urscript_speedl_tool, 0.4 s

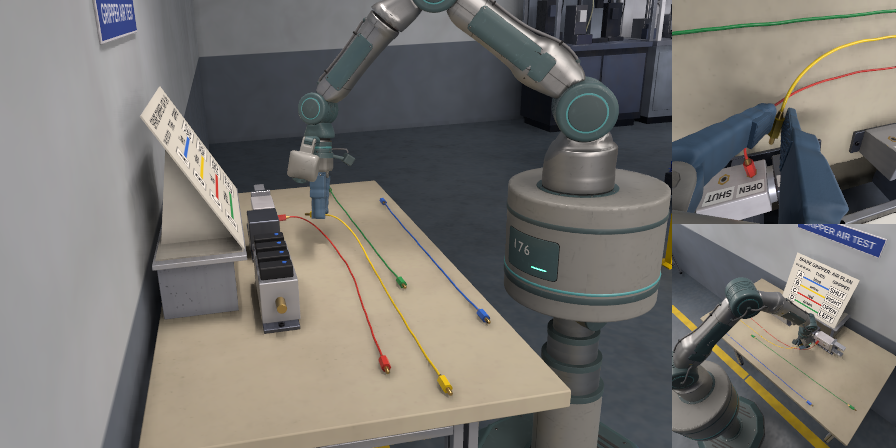R -62 483 1439, -4 98 -20, -20 -21 -96, 12. Base. Camera 554, -1 33 94, 100 4 0

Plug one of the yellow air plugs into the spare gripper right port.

speedl(in_tool([-0.068, 0.032, 0.040, 0.00, 0.13, -0.67]), a=5)
rq_move(255)
set_base([0.000, 0.000, 0.000])
